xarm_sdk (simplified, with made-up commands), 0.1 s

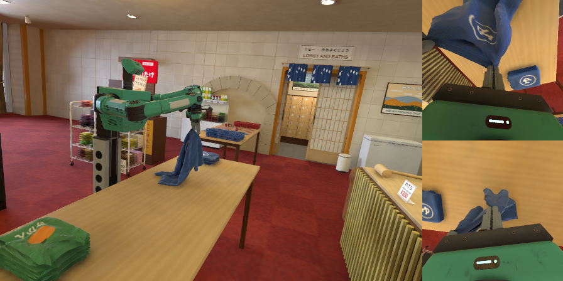R 681 -74 342, 14 11 -98, 24 -97 -7, 3. L 597 36 342, 15 11 -98, -79 61 -5, 3. Base. Camera 1246 -1415 593, -33 92 -20, 93 35 10
right.set_servo_cartesian([680.7, -74.4, 341.9, -175.8, -9.1, 13.2])
right.set_gripper_position(21)
left.set_servo_cartesian([597.4, 36.0, 342.0, -177.1, 10.3, -126.9])
left.set_gripper_position(22)
base.move(0.0, 0.0, 0.0)

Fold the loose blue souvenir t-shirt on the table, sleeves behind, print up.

right.set_servo_cartesian([702.7, -59.1, 319.0, -176.5, -8.2, 13.3])
right.set_gripper_position(19)
left.set_servo_cartesian([619.4, 51.2, 318.2, -177.6, 8.9, -127.0])
left.set_gripper_position(17)
base.move(0.1, 0.1, 0.0)
